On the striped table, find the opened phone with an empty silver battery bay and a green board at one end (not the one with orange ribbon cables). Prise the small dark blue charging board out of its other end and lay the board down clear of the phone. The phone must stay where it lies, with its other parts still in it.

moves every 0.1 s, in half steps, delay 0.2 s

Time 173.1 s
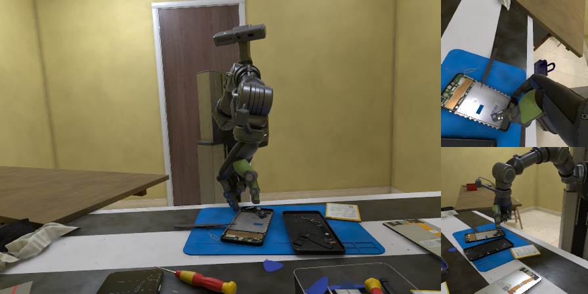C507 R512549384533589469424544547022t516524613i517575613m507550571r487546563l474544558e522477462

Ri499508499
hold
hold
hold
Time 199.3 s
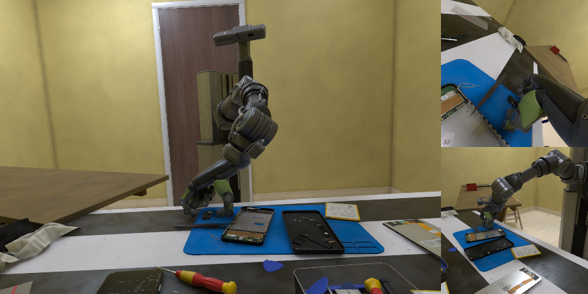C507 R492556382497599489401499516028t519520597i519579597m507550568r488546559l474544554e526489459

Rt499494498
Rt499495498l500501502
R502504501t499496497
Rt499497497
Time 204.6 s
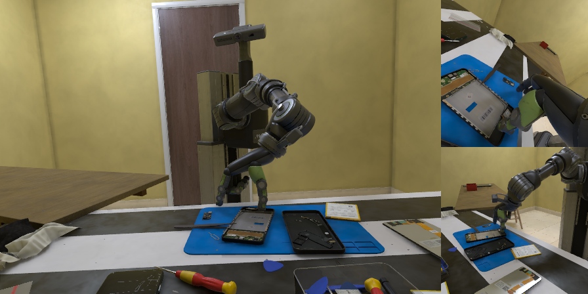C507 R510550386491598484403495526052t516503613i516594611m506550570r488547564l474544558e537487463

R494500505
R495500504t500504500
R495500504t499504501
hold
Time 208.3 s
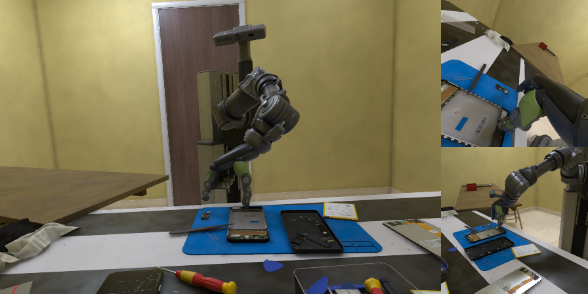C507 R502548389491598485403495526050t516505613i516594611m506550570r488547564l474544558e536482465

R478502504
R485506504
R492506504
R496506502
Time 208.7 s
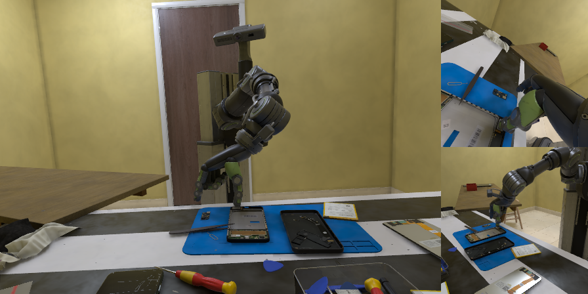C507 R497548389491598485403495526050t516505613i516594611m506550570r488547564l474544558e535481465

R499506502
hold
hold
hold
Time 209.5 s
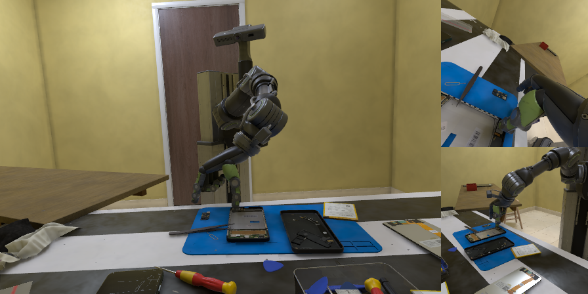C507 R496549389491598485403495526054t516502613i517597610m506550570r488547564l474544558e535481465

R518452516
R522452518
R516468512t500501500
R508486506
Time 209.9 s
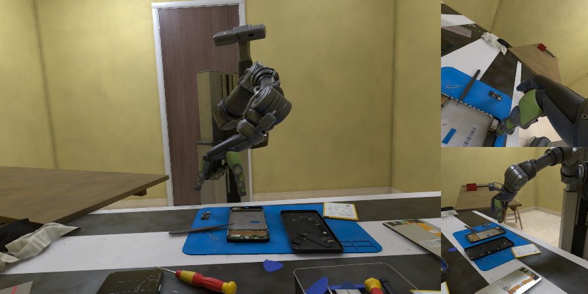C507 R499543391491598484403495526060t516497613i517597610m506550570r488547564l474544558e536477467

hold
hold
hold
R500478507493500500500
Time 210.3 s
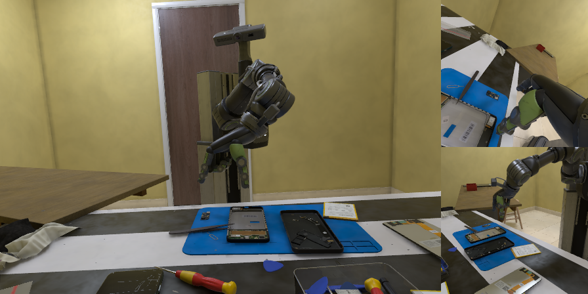C507 R501539392491598485403495526059t516498613i517597610m506550570r488547564l474544558e537475469

R500458514487500501500
R503438527479500502500e516448550
R503428537474500501500
R505426548472500502500
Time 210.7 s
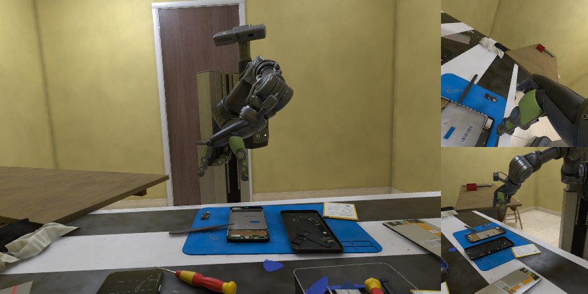C507 R501534393490597479403496526059t516498613i517597610m506550570r488547564l474544558e538472472

R503430554472502502500
R502442556473502503500
R502456553476500503500e516474578
R503472541482500502500e504480560
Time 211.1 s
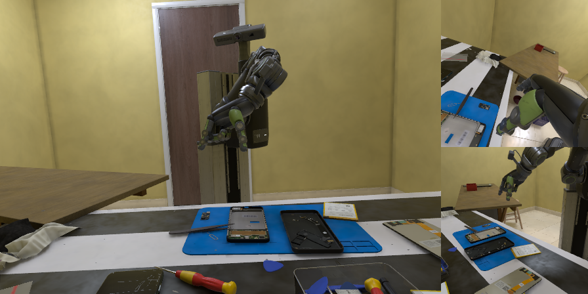C507 R502521401489592462403500526059t516498613i517597610m506550570r488547564l474544558e543461488

R504484530487500501500e501486540
R501492516
hold
hold
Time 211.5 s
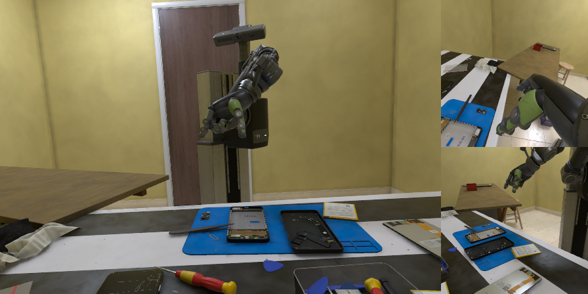C507 R502514409488585449403502526059t516498613i517597610m506550570r488547564l474544558e546456501

hold
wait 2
R503500502
hold
hold
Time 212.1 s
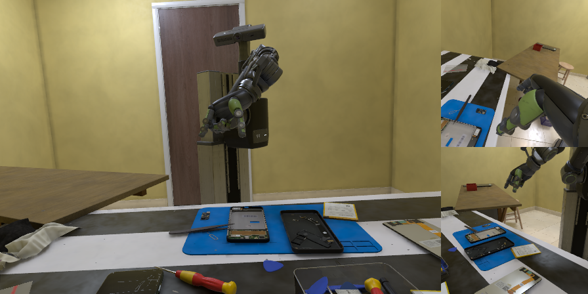C507 R502514410488585449404502526059t516498613i517598610m506550570r488547564l474544558e546456502

hold
hold
hold
hold
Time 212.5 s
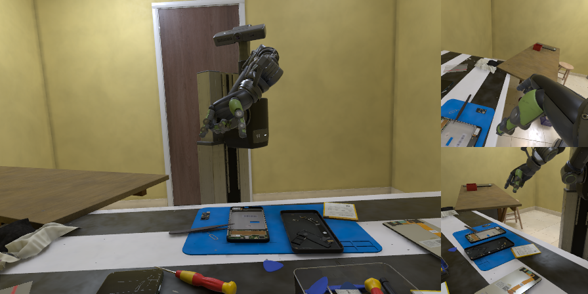C507 R502514410488585449404502526059t516498613i517598610m506550570r488547564l474544558e546456502

hold
hold
hold
hold
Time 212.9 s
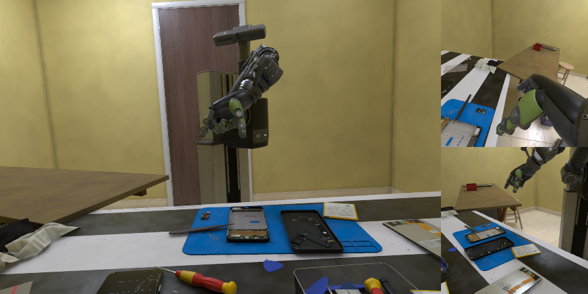C507 R502514410488585449404502526060t516498613i517598610m506550570r488547564l474544558e546456502

hold
hold
hold
hold
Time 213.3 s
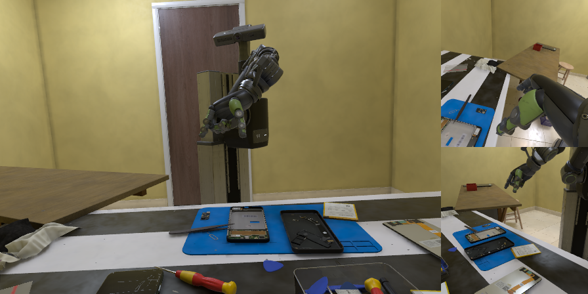C507 R502514410488585449404502526060t516498613i517598610m506550570r488547564l474544558e546456502

done
